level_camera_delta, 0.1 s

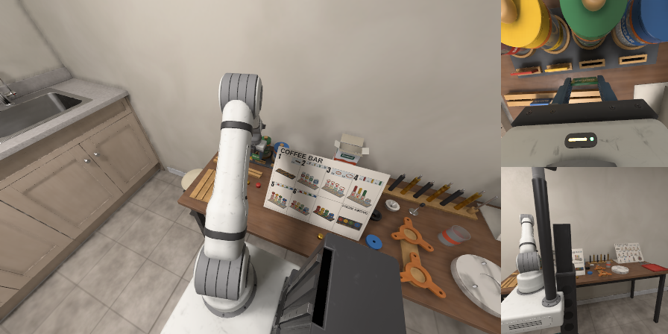R 30 675 717, 7 98 17, 91 1 -41, 49. Base. Head -66 47. Camera 757, 0 73 68, 100 0 0

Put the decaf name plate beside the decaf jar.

R525510513500499499490 B500500500 E500500
